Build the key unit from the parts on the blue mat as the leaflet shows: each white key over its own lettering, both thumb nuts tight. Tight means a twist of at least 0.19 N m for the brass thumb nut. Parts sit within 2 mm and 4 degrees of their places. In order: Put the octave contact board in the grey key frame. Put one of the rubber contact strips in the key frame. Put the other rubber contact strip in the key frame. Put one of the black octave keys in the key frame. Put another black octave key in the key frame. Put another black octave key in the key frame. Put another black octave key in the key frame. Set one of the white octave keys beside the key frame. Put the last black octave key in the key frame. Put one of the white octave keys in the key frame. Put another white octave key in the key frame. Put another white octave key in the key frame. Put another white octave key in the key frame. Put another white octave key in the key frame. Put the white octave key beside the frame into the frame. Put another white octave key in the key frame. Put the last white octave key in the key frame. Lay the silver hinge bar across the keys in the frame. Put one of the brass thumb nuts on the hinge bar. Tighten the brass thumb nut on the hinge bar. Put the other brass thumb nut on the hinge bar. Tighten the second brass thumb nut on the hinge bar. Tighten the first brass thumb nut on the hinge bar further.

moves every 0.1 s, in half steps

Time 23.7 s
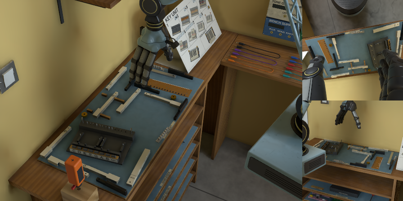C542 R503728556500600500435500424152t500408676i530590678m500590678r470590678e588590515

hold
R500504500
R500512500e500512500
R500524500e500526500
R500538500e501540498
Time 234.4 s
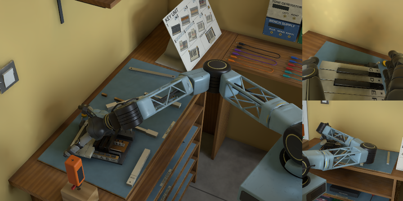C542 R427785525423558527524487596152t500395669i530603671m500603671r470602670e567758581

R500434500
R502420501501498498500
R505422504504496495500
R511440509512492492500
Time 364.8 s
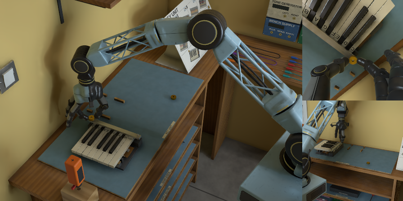C542 R439782546500600500402500480021t500478675i530595676m500522679r470595676e545670529

hold
Rt500498500m500500499
Rt500498500m500500499
Rt500495500m500503499
Rt500494500i500514493m500505499r500514493
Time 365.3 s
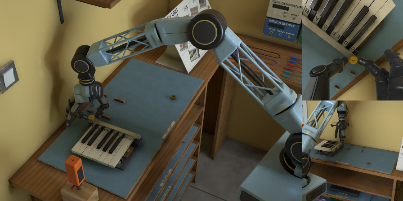C542 R439782547500600500402500479027t500475675i530595676m500525678r470595676e545669529

Ri500520489r500520489
Ri500523486m500502500r500522486
Rr500515489
Ri500510492r500511491
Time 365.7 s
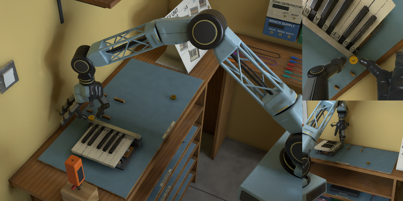C542 R439782547500600500402500479034t500471675i530619662m500528678r470619662e545669529

Ri500506495m500499500
Ri500504496r500504497
Rr500502498
R500498500i500502498
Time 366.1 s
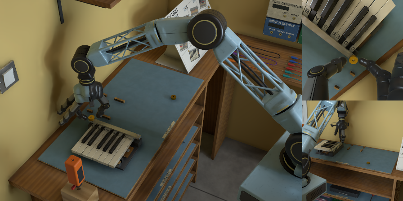C542 R439782547500600500402500479033t500471675i530621660m500528678r470624657e545669529

R500492500i500503497
R500484500i500503497e506498505
R500474500i500505496
R503470503i500503497
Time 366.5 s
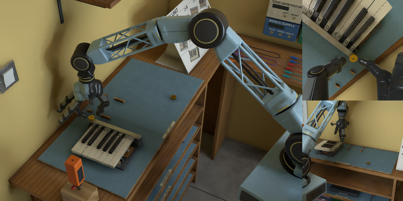C542 R439779547500600500402500479033t500471675i530623659m500528678r470624657e546669529

R512474508500506500500i500504496
R525486514500512500500
R550494528500524500500i500501499
R572498539500534500500
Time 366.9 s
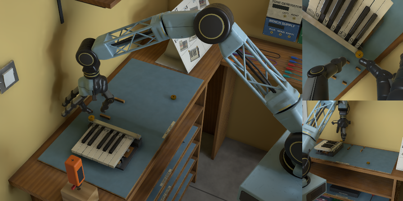C542 R446776550500600500400500491033t500471675i530625657m500528678r470624657e550664529

R599498554500548500500
R617498564500556500500
R628498572498562499500
R630498573498564499500
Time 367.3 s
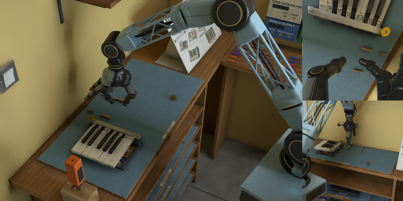C542 R466776561499600500403499524033t500471675i530625657m500528678r470624657e564652530

R630500573498564499500
R631500572500564500500
R634498571500564500500
R633500573498564499500
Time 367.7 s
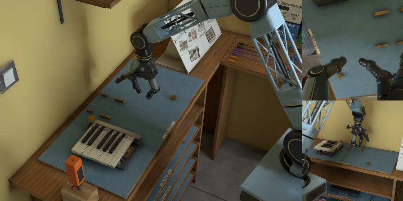C542 R496776577498600500427499568033t500471675i530625657m500528678r470624657e578643528

R628512572498562499500e553476503
R623526569500560497500e542486510
R606542558501552498500
R584550547500542500500
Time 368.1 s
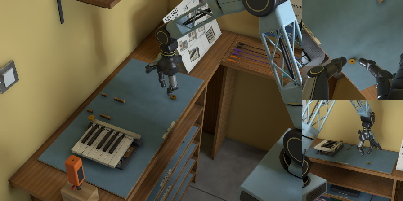C542 R519782590499600501459499591033t500471675i530625657m500528678r470624657e587639530

R558548531500528500500
R537534521500518497500
R518518507
hold
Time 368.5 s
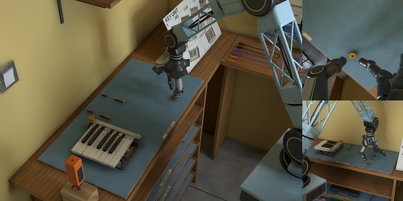C542 R526788594500600500470500595033t500471675i530625657m500528678r470624657e587641533

hold
R498498499502500501500
hold
hold
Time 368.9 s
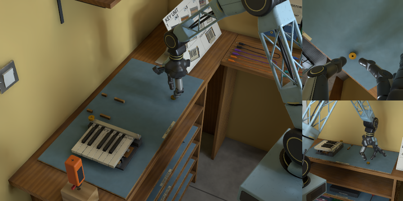C542 R526788593499600501470499595033t500471675i530625657m500528678r470624657e587640532

R499504502
R499510502
R500518500498500499500
R500526500
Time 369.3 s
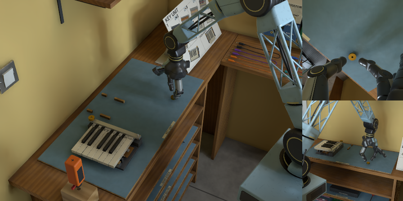C542 R525790594500600500470500595033t500471675i530625657m500528678r470624657e586641533

R500530500
R500530500
R500520500
R500514500
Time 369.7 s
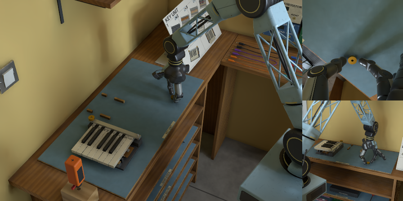C542 R525795594500600500470500595033t500471675i530625657m500528678r470624657e584644536

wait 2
Rt500499501
hold
Rt500502501m500497501
Rt500505500m500494500
R500504500t500509500m500491500
Rt500505500m500494500
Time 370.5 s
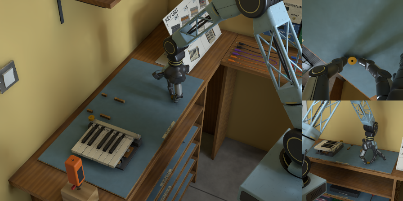C542 R525795594500600500470500595026t500474676i530625657m500524678r470624657e584644536

Rt500505500m500494500
R499504502t500502499m500497499
Rt500505498i500496504m500493497r500497503
Rt500507497i500493506m500491496r500494505
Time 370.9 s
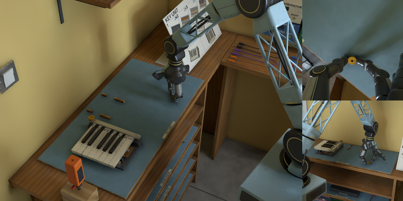C542 R525795593500600500470500595022t500475676i530623658m500520678r470623658e584644536

Rt500507498i500493506m500492497r500493506
Ri500492506r500492506
Ri500492506r500492506
Ri500492506r500492506
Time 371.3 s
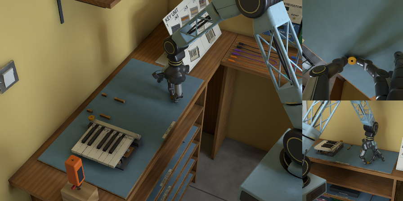C542 R525795593500600500470500595021t500475676i530615665m500519677r470615664e584644536

Ri500492505r500492505
R499502502i500492505r500492505
R499492502i500492505r500492505
R498476499502498501500i500492505r500492505
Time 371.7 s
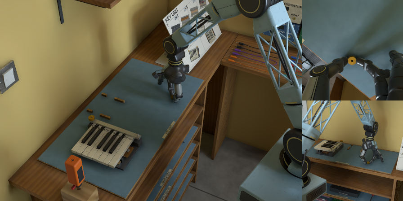C542 R525795594500600500470500595021t500475676i530604672m500520678r470604672e584644536

R492450485502490501500t500507498r500492504
R485430468500478500500r500493503
R471422445500458500500r500494502
R459428422500442500500
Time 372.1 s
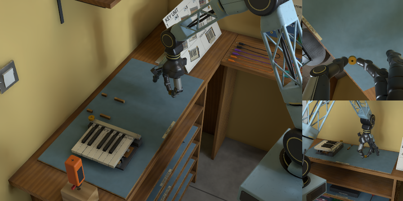C542 R521781586499600500451499587021t500476676i530600675m500520678r470595675e588638529

R448448402501426498500
R440468387500416497500
R436488381498410499500
R436496381498410499500
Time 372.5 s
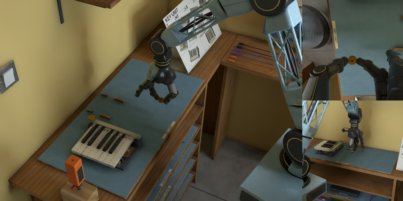C542 R509776564500600500411500545021t500476676i530599675m500520678r470594676e590634521

R438500380498410499500e487502494
R436500381498410499500
R438500382499410502500
R438500385499414502500
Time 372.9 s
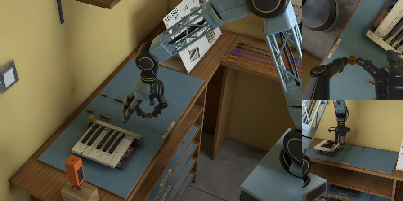C542 R496776540500600501401500484021t500476676i530599675m500520678r470594676e586635520

R446506398499424502500
R454512415497436500500
R469514441497456500500
R482512463500472500500
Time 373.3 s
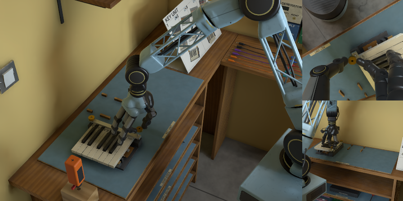C542 R488778525500600500415500447021t500476676i530599675m500520678r470594676e580638520

R493508483
R498504493499496502500
hold
hold
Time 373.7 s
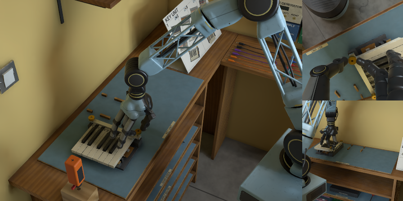C542 R487779523500600499417499444021t500476676i530599675m500520678r470594676e579638520

hold
R499498502500502500500
R496498502
R496500502
R497506500
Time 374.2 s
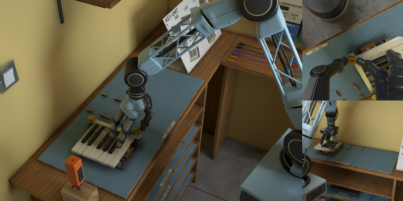C542 R487778523500600499417499444021t500476676i530599675m500520678r470594676e579638520

R500512500
R500514500
R502512501
R502508501
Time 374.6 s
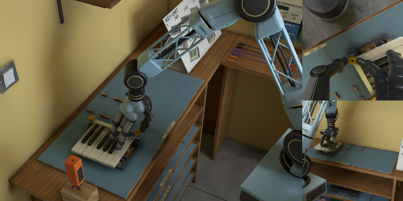C542 R486781523500600499417499444021t500476676i530599675m500520678r470594676e577639521

hold
R500502500
hold
hold
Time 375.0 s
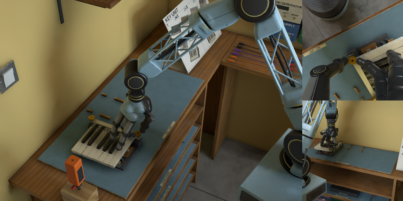C542 R487782523500600499417499444021t500476676i530599675m500520678r470594676e577640521

R502500501500520500500t500507498m500490497
R502500501501542498500m500489497
R502500501501566498500t500508497
R503500500500580500500t500507498m500488496
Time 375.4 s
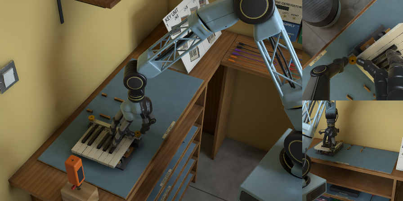C542 R487782523500600500406500467020t500477676i530599675m500520678r470594676e576639518

R503500500500588500500
R503500500500590500500
R501500498500590500500
R501498498500590500500
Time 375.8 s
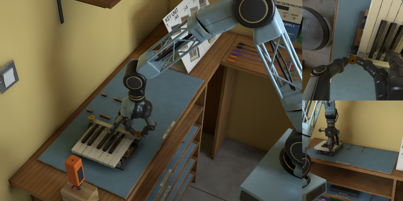C542 R487782523500600500407500536019t500477675i530599675m500520678r470594676e574637511

R501500498500590500500e492496472
R500500497500590500500
R500500497500590500500
R498498499500590500500
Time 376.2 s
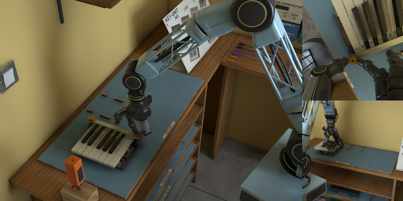C542 R487782523500600500446501584019t500478675i530599675m500520678r470594676e573636505

R498498499500590500500
R497498497502590501500
R497500497503590500500
R497498497500590500500
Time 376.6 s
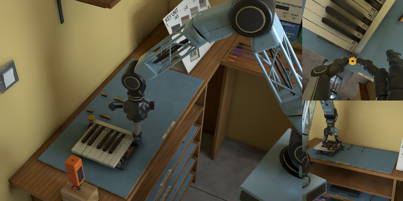C542 R487782523500600500506500600019t500478675i530599675m500520678r470594676e570636498

R497498497500590500500
R497498497500590500500
R497500497502590501500
R496500499502590501500
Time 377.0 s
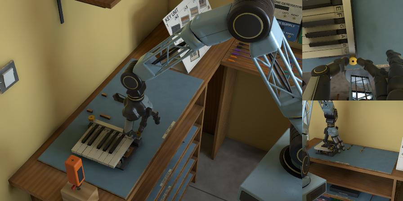C542 R486781523500600500564500577019t500479675i530599675m500521678r470594676e568636492

R497500500500590500500t500504498r500500501
R496502499500584500500e490504478
R497500497500554500500
R497500497
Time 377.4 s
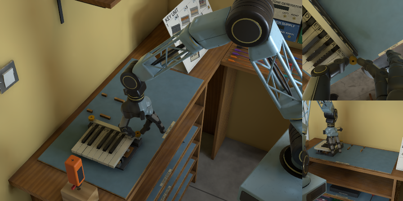C542 R486781523500600500592500540019t500479675i530599675m500521678r470595676e567636488

R496500499500502500500
hold
hold
R498500499500494500500t500502500m500493498
R500498497502482501500t500499500m500499500
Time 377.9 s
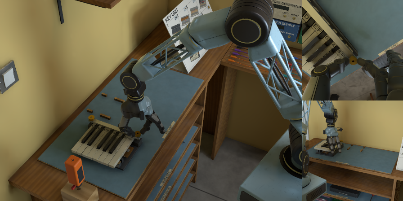C542 R486781523500600500592500539019t500479675i530599675m500522678r470595677e566636488

R500494497502452501500m500501500
R500492497500422500500
R500494500498406499500t500499500m500500499
R500496503500404500500t500498500m500500499
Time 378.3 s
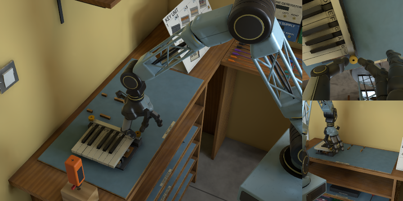C542 R486780523500600501565499576023t500478675i530599675m500524679r470594677e569636491

R502498501500404500500t500495500i500502499m500504499r500502499
R502500501500404500500t500493501i500513492m500505500r500516491
R500502500498404499500i500519488m500504500r500519489
R500500500498404499500t500496501i500518488r500519488
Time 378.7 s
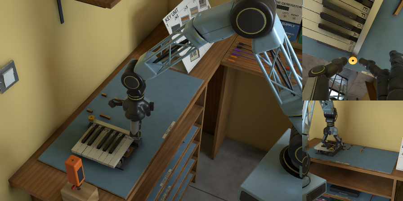C542 R486780523500600501504499600032t500473675i530610669m500528678r470607670e571636497

R500500500498404499500t500497500i500511491r500515489
R502500501500406500500t500498500i500507494r500512491
R502500501500406500500
R502498501500406500500i500506494r500504497e513502540
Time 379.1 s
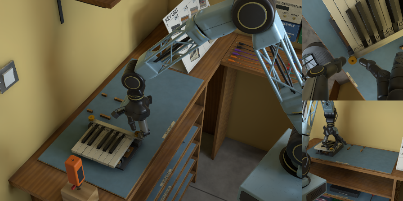C542 R486780523500600501441500581035t500470676i530619662m500529678r470624658e572636503

R500500500498404499500r500501499
R500500503498404499500i500505496
R500500500498404499500i500503497
R500500500500406500500r500502498
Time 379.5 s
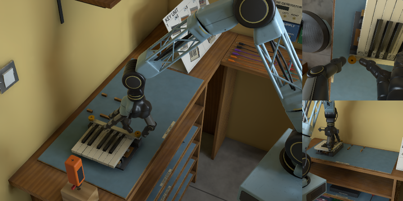C542 R486780523500600500406500535035t500470676i530620661m500529678r470623659e575637511

R500502500500406500500i500505496
R500500500500406500500i500505496
R502498501498404499500
R502500501498404499500i500503497
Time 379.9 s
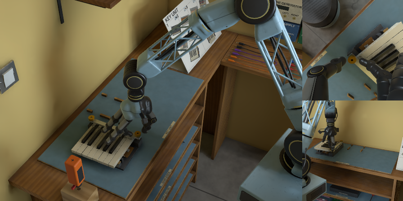C542 R486780523500600500408500461035t500470676i530623659m500529678r470623659e577638518

R499502502498406499500
R500500500500406500500
R500500500500406500500e512516545
R500500500500404500500
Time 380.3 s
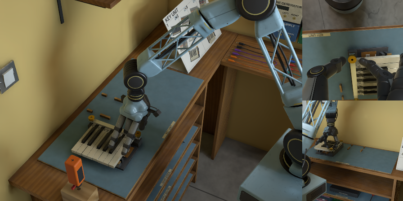C542 R487780523500600500451500413035t500470676i530624657m500529678r470623659e578641526

R499500502498404499500
R500500500500406500500
R500500500500406500500
R500500500500406500500
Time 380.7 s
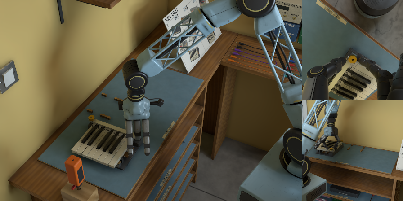C542 R486781523500600500508500400035t500470676i530624657m500529678r470623659e581645535

R500502500498404499500
R500506500498404499500e508534555
R500508500500404500500
R500508500500412500500
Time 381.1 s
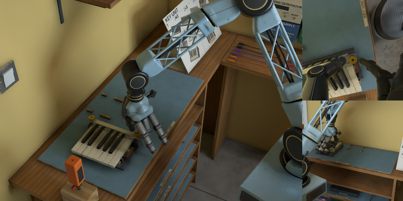C542 R486781523501600500568499427035t500470676i530624657m500529678r470623659e582651545

R500504500500442500500
R500502500
hold
hold
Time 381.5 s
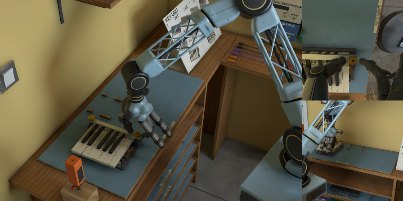C542 R486782523501600500589499454035t500470676i530624657m500529678r470623659e582654549

hold
Rt500503500m500496500r500502498
R500500500499502502500t500505500m500495500
R500500500499504502500m500495500
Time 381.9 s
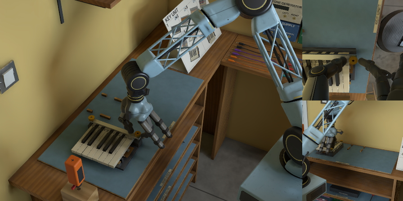C542 R486782523501600500589499453031t500472676i530624657m500526678r470622659e582654549

R500500500499508502500t500504500m500495500
R500500500500510500500t500504500m500495500
R500500500500516500500t500504500m500499500
R500500500500528500500t500501500m500497499
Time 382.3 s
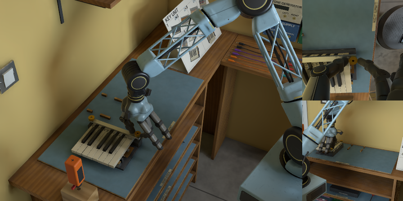C542 R486782523500600499584500445023t500477676i530624657m500523679r470622659e583653548

R500500500500544500500t500502499i500496503m500492497r500500499
R500500500500566500500t500505498i500493506m500488496r500496503
R502498501500586500500i500492506m500488496r500493506e493474462
R500498503500596500500t500506498i500492506m500488496r500493505
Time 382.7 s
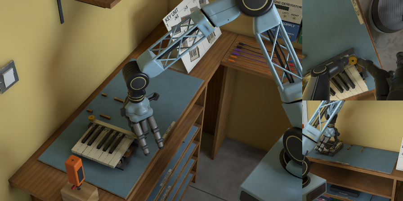C542 R486782523500600500548500412021t500477675i530617663m500521678r470614666e581649542

R500498503500598500500t500507498i500492506r500495504
R502498501500598500500i500492505r500496503
R502498501500598500500i500492505r500494504
R503498500500598500500i500492505r500497502
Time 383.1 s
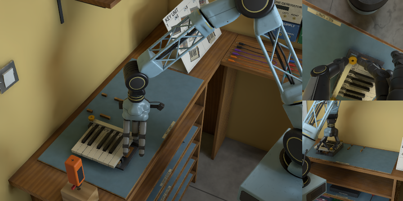C542 R486782523500600500481500402020t500478675i530608669m500521678r470608670e579644532

R503498500500598500500i500492505
R503498500500598500500i500492505r500499501
R503498500500598500500i500491504
R503498497500598500500i500493503r500499500
